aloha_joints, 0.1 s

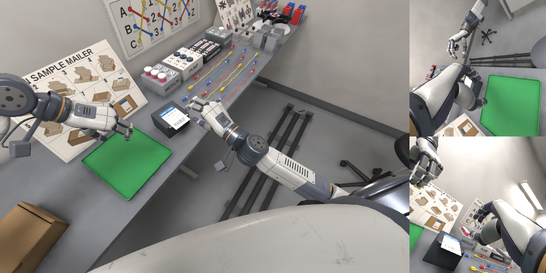R joints -4 38 -26 127 136 13 -106, 500 -111 190, 78 41 -47, 42 23 88, 32, tips 15 23 124, 24 70 126, 6 70 125, -10 40 66, -21 39 59. L joints 54 48 -47 113 93 -78 -48, 473 131 203, 20 -4 -98, 16 99 0, 50, tips 15 -14 125, 23 -79 125, 7 -79 125, -10 -40 66, -21 -39 59. Torso joints 712. Base. Head -19 55. Camera 118 -23 612, 55 -18 -82, -32 -95 0
[0.949, 0.838, -0.825, 1.979, 1.617, -1.357, -0.841, 0.52, 0.015, -0.014, 0.125, 0.023, -0.079, 0.125, 0.007, -0.079, 0.125, -0.010, -0.040, 0.066, -0.021, -0.039, 0.059, -0.072, 0.671, -0.448, 2.225, 2.370, 0.235, -1.846, 0.33, 0.015, 0.023, 0.124, 0.024, 0.070, 0.126, 0.006, 0.070, 0.125, -0.010, 0.040, 0.066, -0.021, 0.039, 0.059, 0.712, 0.000, 0.000, 0.000, -0.323, 0.957]

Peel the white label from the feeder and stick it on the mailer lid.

[0.949, 0.838, -0.825, 1.979, 1.617, -1.357, -0.841, 0.52, 0.015, -0.014, 0.124, 0.023, -0.079, 0.125, 0.007, -0.079, 0.125, -0.010, -0.040, 0.065, -0.021, -0.039, 0.059, -0.083, 0.643, -0.439, 2.201, 2.348, 0.208, -1.845, 0.33, 0.015, 0.023, 0.124, 0.024, 0.069, 0.126, 0.006, 0.070, 0.125, -0.010, 0.040, 0.066, -0.022, 0.039, 0.059, 0.712, 0.000, 0.000, 0.001, -0.323, 0.957]
